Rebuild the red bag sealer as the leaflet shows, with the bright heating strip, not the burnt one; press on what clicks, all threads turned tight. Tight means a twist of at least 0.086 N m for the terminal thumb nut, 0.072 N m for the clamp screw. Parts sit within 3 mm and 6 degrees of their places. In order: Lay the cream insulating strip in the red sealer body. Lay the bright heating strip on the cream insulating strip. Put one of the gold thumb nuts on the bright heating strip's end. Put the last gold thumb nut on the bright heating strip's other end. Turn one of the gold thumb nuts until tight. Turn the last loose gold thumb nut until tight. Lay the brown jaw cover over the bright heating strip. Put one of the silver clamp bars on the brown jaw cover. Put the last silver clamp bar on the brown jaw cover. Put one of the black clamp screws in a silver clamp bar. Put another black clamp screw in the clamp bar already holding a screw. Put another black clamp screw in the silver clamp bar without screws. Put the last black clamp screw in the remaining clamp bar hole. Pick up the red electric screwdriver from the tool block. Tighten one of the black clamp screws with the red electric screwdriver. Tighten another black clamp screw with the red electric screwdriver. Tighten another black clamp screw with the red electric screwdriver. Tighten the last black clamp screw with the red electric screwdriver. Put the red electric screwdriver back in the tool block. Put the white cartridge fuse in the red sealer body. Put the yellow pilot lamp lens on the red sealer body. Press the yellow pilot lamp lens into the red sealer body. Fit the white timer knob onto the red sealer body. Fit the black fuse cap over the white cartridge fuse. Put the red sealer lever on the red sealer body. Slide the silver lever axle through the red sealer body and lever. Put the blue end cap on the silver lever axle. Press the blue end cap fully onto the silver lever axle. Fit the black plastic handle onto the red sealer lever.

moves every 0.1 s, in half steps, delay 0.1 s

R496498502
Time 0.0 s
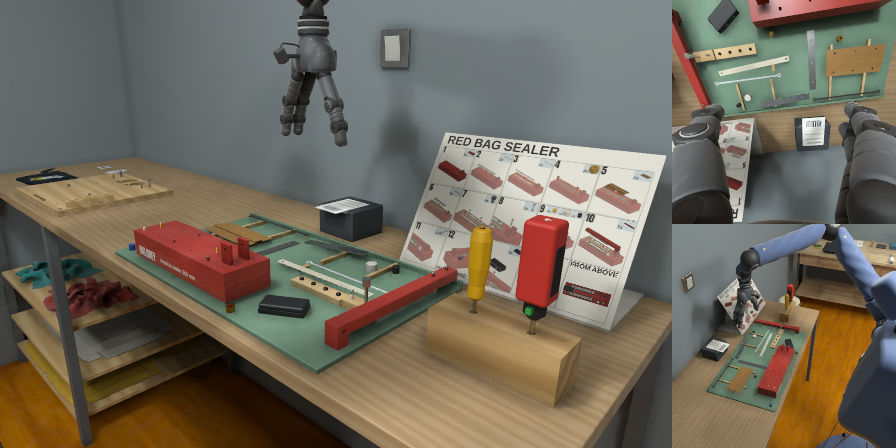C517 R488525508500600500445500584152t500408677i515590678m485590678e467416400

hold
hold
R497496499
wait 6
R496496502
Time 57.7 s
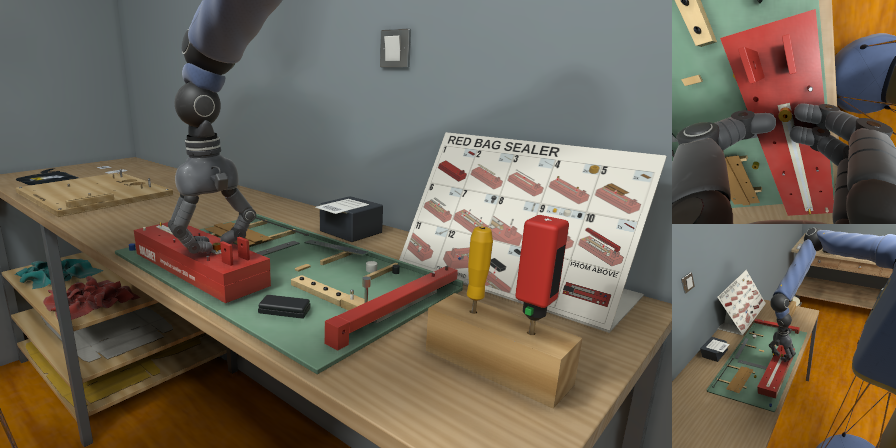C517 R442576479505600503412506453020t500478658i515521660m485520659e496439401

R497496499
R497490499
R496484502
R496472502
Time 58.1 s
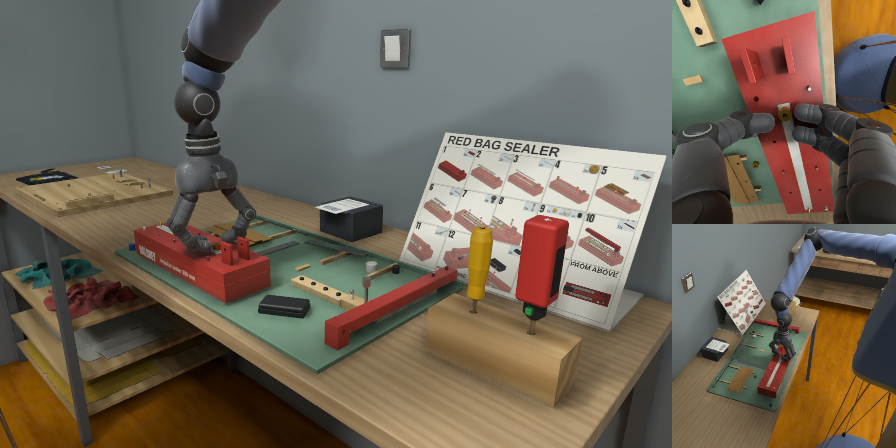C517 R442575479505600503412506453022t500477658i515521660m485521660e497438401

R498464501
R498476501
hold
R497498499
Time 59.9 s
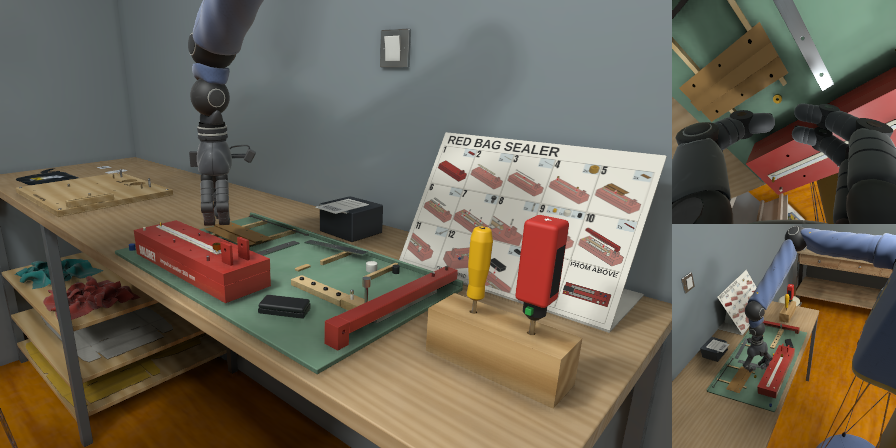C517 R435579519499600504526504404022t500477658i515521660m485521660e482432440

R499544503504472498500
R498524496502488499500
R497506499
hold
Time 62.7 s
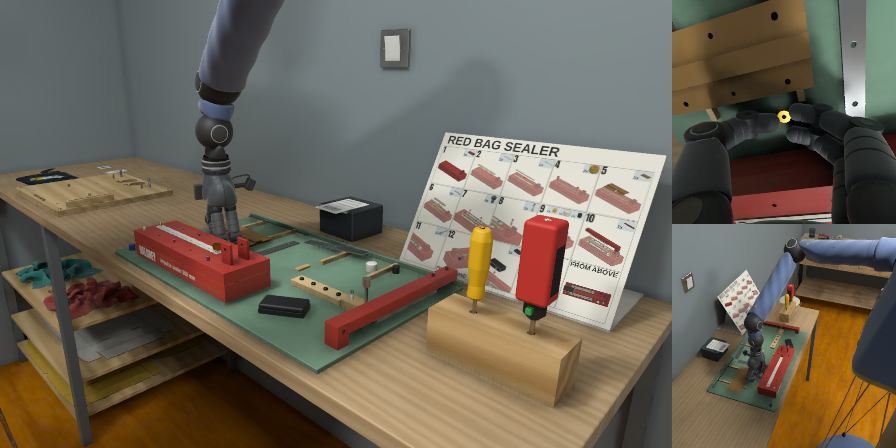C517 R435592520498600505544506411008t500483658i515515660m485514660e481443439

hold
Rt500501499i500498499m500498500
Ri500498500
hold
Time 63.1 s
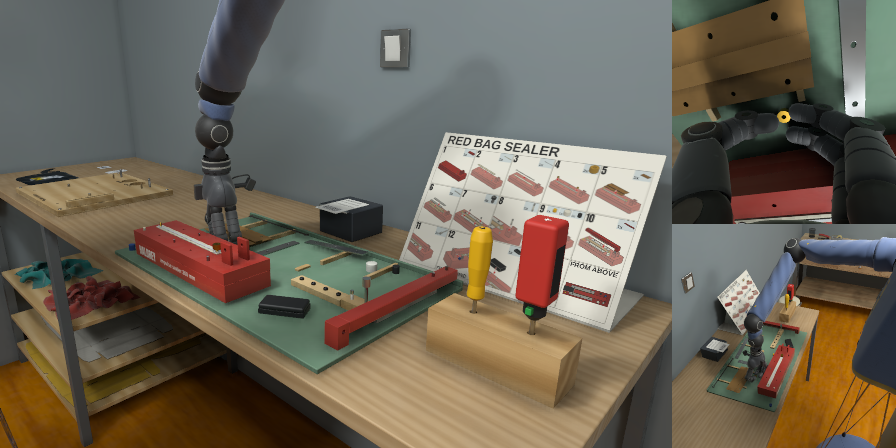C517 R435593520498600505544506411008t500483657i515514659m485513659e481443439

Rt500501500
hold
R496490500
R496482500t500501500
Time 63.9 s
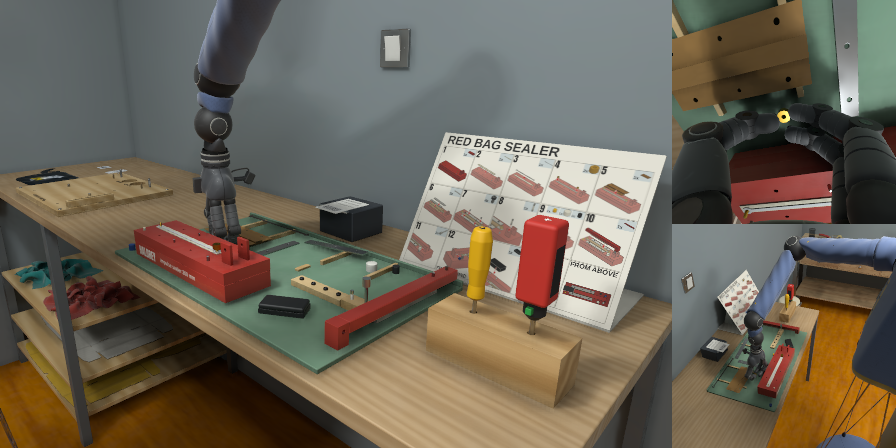C517 R435586520498600505545506411007t500483658i515514660m485512659e482439438

R482436499500522500500
R464432499497544499500
R442444498497560499500e495516504
R424460497497570499500
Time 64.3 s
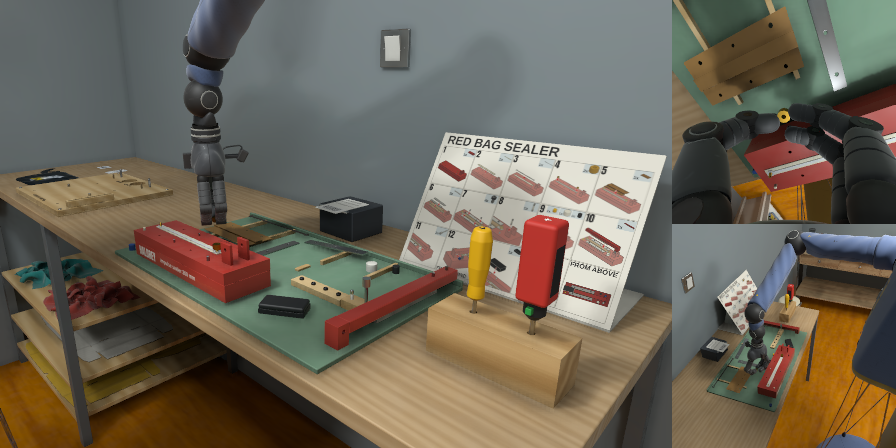C517 R428573519500600506517506402007t500483658i515514660m485512659e483436437

R417474496497574499500
R413480497498576501500
R415488497500572500500
R421492496499566498500e471520542
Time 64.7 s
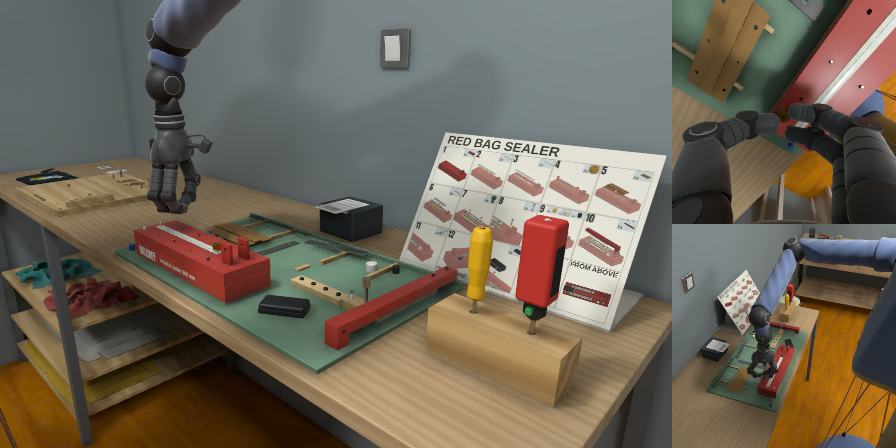C517 R410569518502600505462505408007t500483658i515514660m485512659e479444443

R437504498499550498500e472508541
R464518499499530498500e480516524
R484520498500514500500e489518509
R495510498
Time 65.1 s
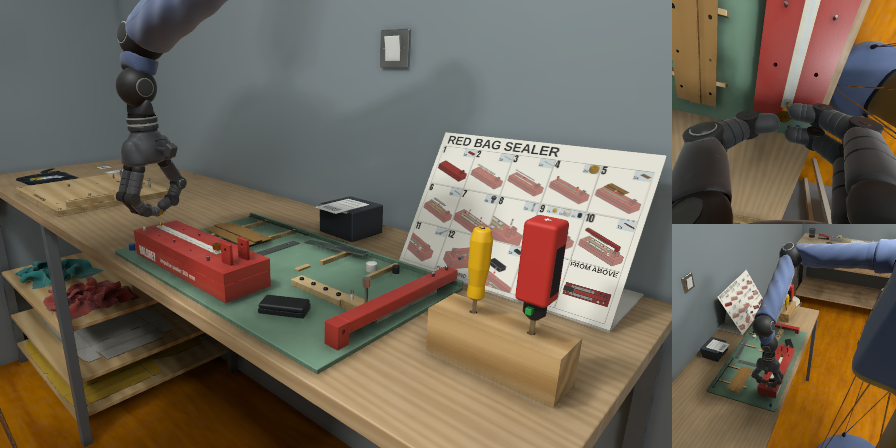C517 R402572518504600504439506421007t500483658i515514660m485512659e474446449

hold
hold
R496498502
hold
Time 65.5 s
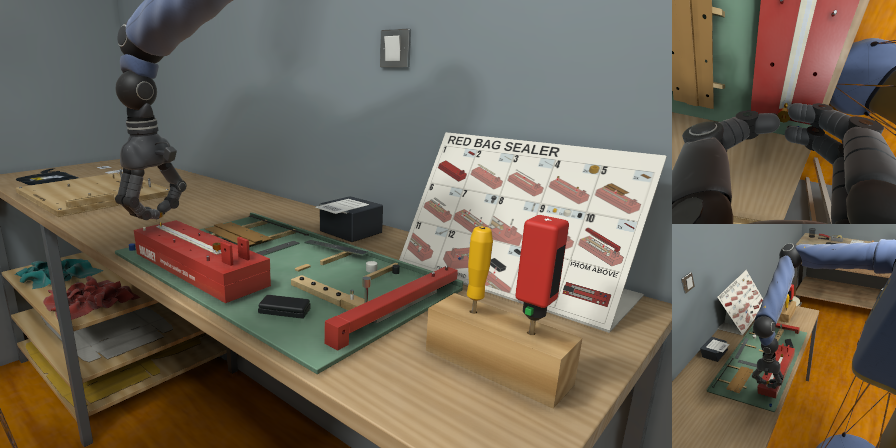C517 R402572518504600504439506421007t500483658i515514660m485512659e474446449

hold
hold
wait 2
R500502496
R501508493
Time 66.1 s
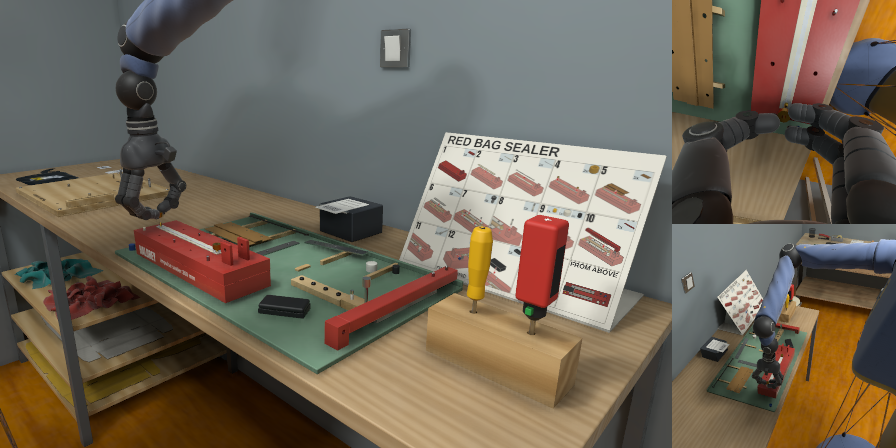C517 R402572518504600504440506421007t500483658i515514660m485512659e474447448

R500508496
R500506500
R498502501
hold
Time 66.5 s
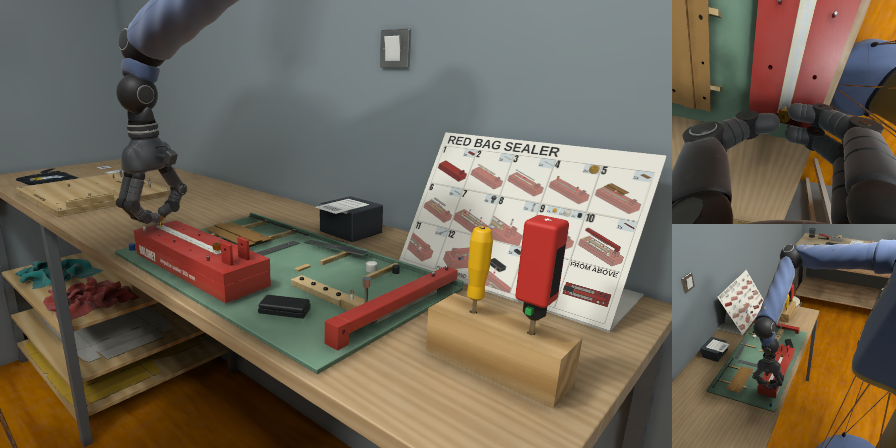C517 R402574517504600504440506421007t500483658i515514660m485512659e474448448

hold
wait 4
R498500501
R498502501
R497504499
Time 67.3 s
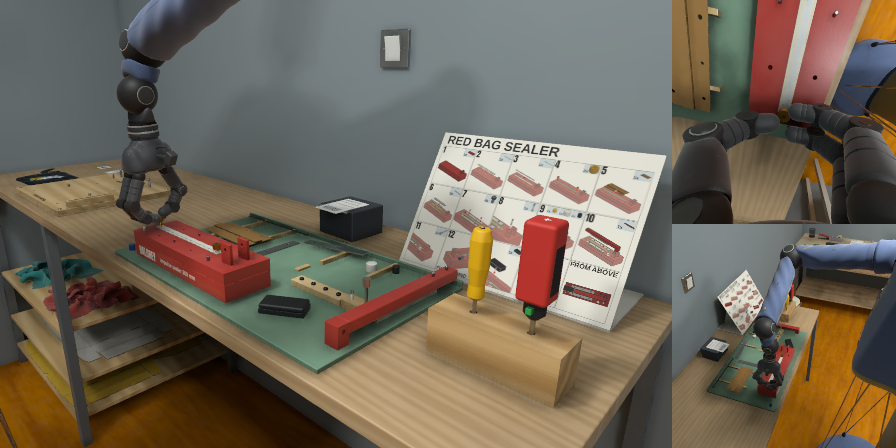C517 R402574517504600504440506421007t500483658i515514660m485512659e474448448

R497504499
R497506499
R498506501
hold
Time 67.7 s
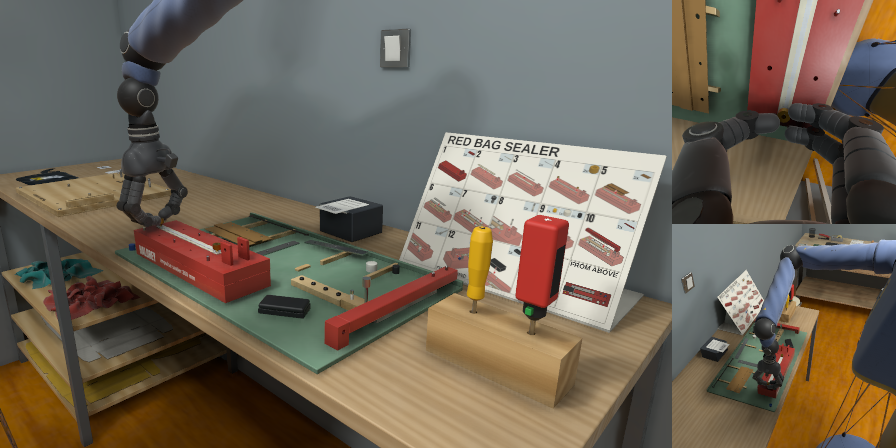C517 R402576517504600504439506421007t500483658i515514660m485512659e474449448

hold
R498500501500524500500
R499500503499548498500e496512502
R499500503499554498500e492486517
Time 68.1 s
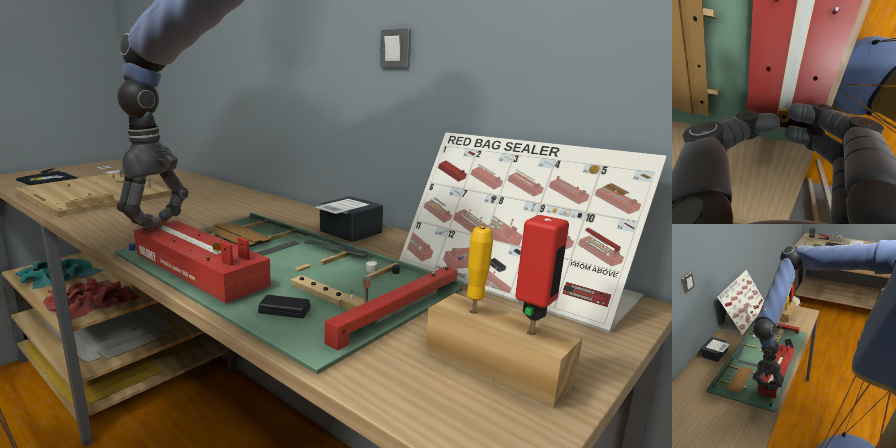C517 R403576517504600504430506429007t500483658i515514660m485512659e474450448

R500500504500552500500e492482517
R499498503500532500500i500499500
R498498501t500499500i500501500m500501500
Rt500497500i500502500m500503500
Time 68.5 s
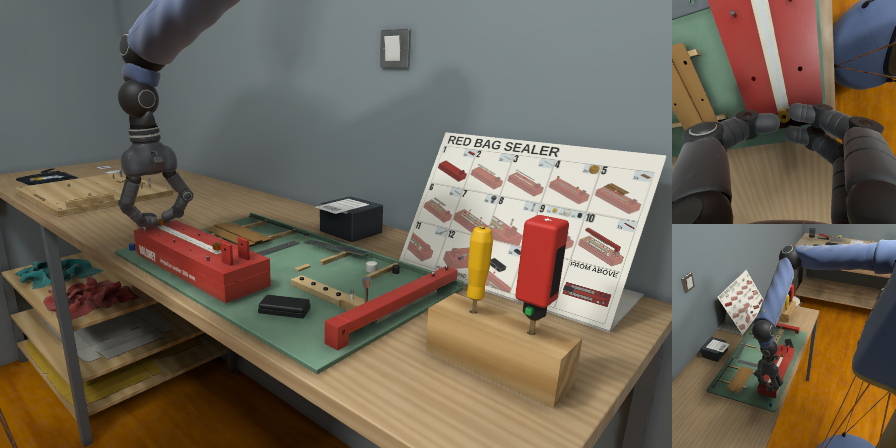C517 R403576517505600502412506452007t500483658i515514660m485512659e473448450

R498500501500500500500t500496500i500504500m500504500
Rt500495500i500505500m500505500
Ri500505500m500507500
hold
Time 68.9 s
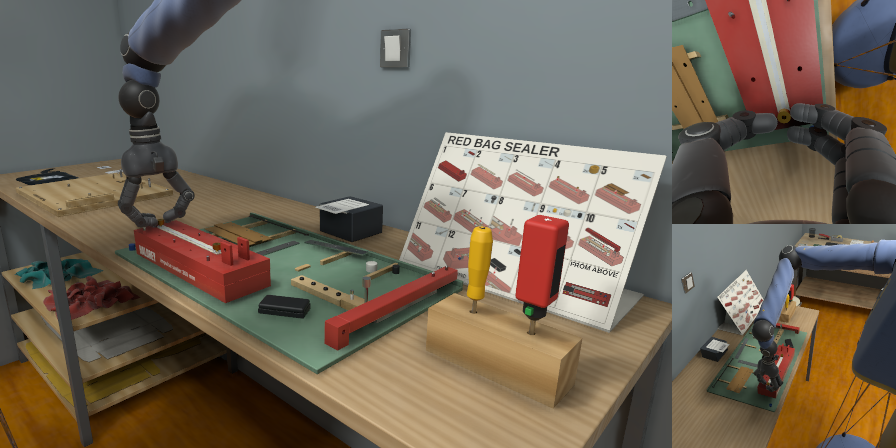C517 R403576517505600502412506453016t500479658i515518660m485516659e473448450

Rm500504501
Rt500499501i500501500
R496496500
R496492500
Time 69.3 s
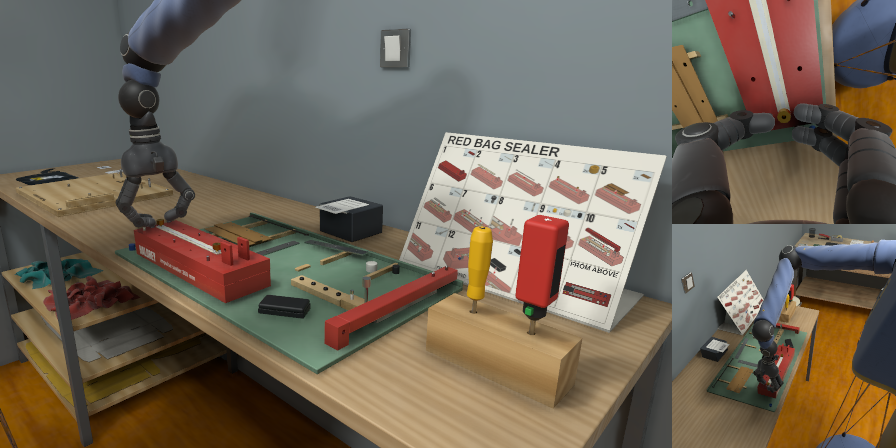C517 R403576517505600502412506452022t500477659i515521660m485521660e473448450

R498484501
R498472501
R498466501
R496476502
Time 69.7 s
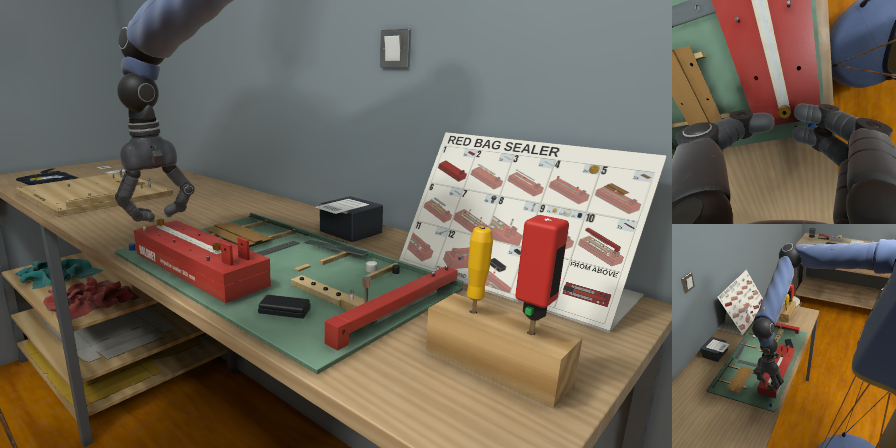C517 R403571517505600503412506452022t500477659i515521660m485521660e474445450

R496490502
hold
hold
R497480499e499462512
R497462499e499430518
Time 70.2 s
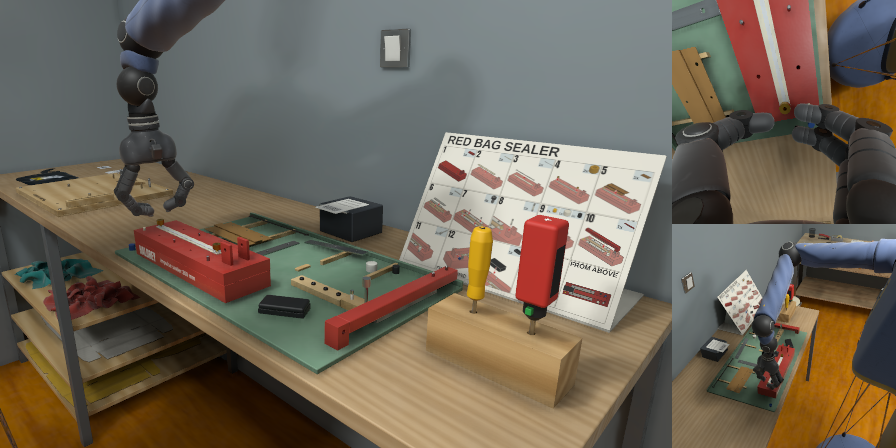C517 R403570517505600502412505453022t500477659i515521660m485521660e473441451

R496470502e499452512
Re501484502
R498498501
hold
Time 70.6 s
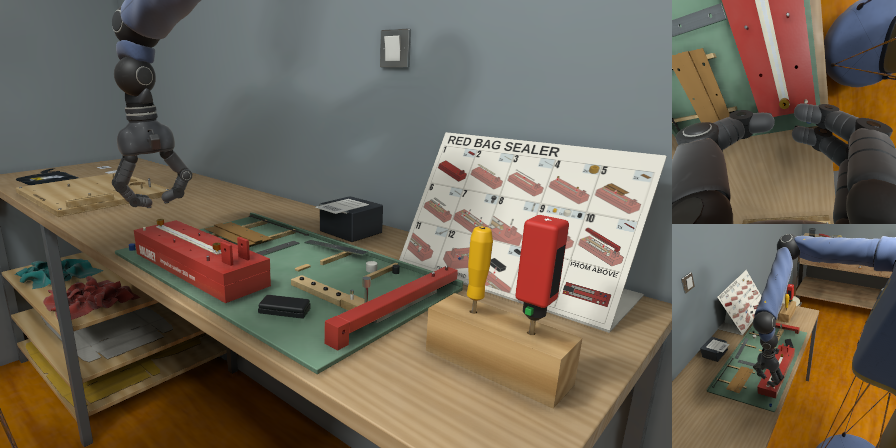C517 R403565517505600502412506452022t500477659i515521660m485521660e473434453

hold
R498498501
Rt500498503i500503503m500503503
Rt500485513i500517513m500517513
Rt500461520i500543520m500542520
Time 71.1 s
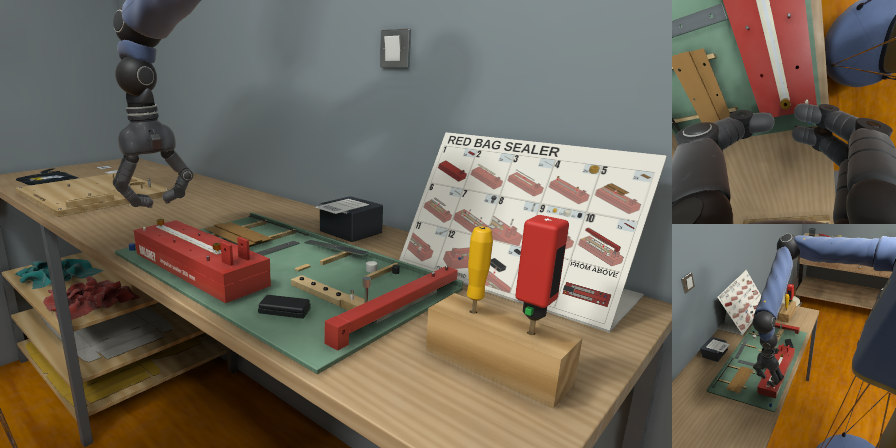C517 R403565517505600502412506452025t500475661i515523662m485523662e473434453

Rt500444516i500557516m500556516
Rt500452506i500551505m500551505
Rt500471499
Rt500484496i500514497m500514497
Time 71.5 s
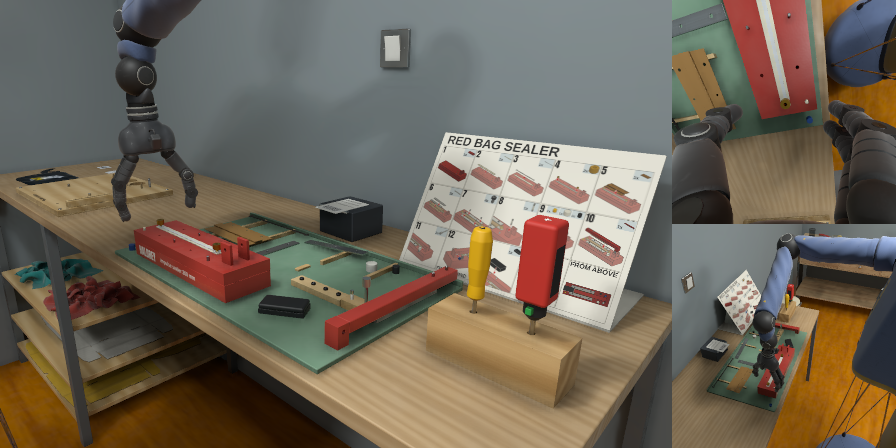C517 R403565517505600502412506452140t500419679i515582680m485582680e473434453

Rt500492498
hold
hold
R497496499497462499500t500509500i500491500m500492500
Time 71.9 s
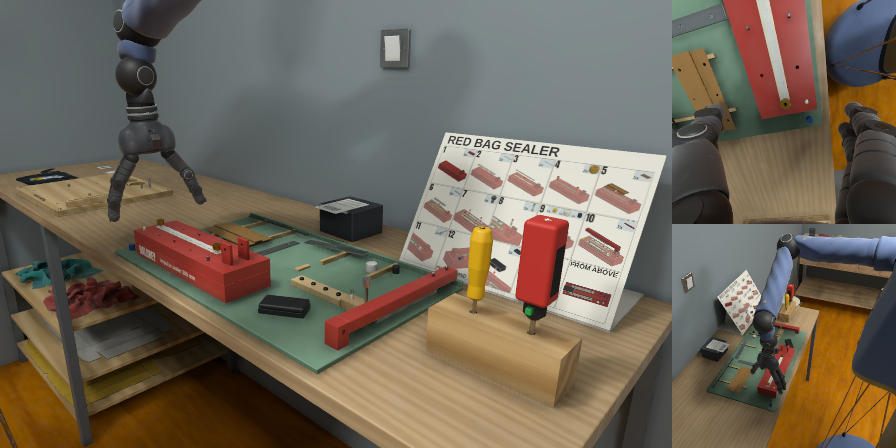C517 R403565517505600502412506452152t500408677i515591678m485590678e473434453

R497494499496426500500t500512500i500487500m500488500
R497494499496412500500t500511500i500488500m500489500
R497496497496412500500t500508499i500489499m500490499e494464511
R497494497496412500500t500507500i500489500m500490500
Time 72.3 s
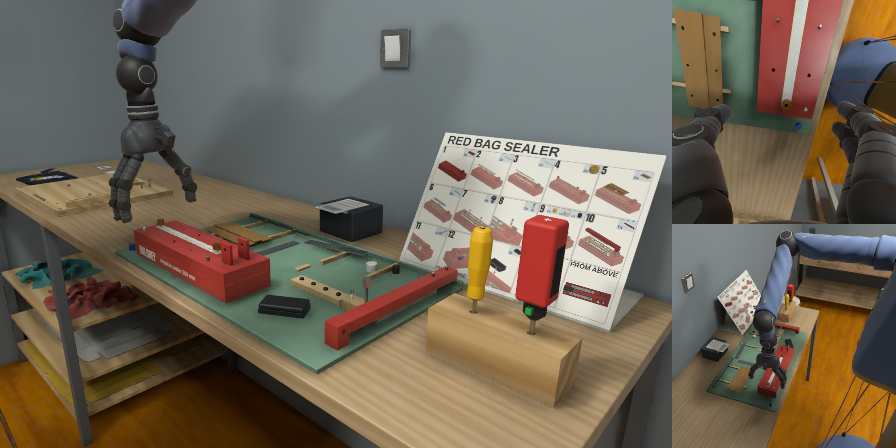C517 R403565517504600502448504414135t500420677i515578678m485578679e472427455

R498494496496412500500t500506500i500488500m500489500
R499494498496414502500t500506500i500488500m500489500
R497494499496412502500t500507500i500488500m500489500
R498494496496412502500t500507500i500488500m500489500e492458510
